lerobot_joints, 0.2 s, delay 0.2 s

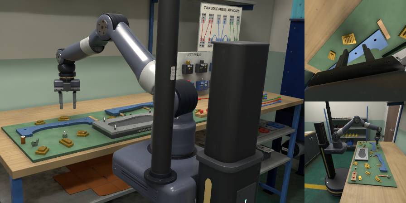R joints -9 60 48 0 73 34, 661 94 85, -2 0 -100, -42 -91 1, 45. Torso joints 522. Base. Camera -617 653 457, 75 -62 -24, -63 -78 4
{"j1.pos": -8.8, "j2.pos": 60.4, "j3.pos": 47.8, "j4.pos": 0.0, "j5.pos": 72.9, "j6.pos": 33.8, "grip.pos": 41, "t1.pos": 522.0, "forward.pos": 0.0, "left.pos": 0.0, "turn_left.pos": 0.0}

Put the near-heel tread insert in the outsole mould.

{"j1.pos": -9.6, "j2.pos": 65.1, "j3.pos": 41.1, "j4.pos": -0.1, "j5.pos": 74.5, "j6.pos": 36.1, "grip.pos": 41, "t1.pos": 522.0, "forward.pos": 0.1, "left.pos": -0.1, "turn_left.pos": 0.0}
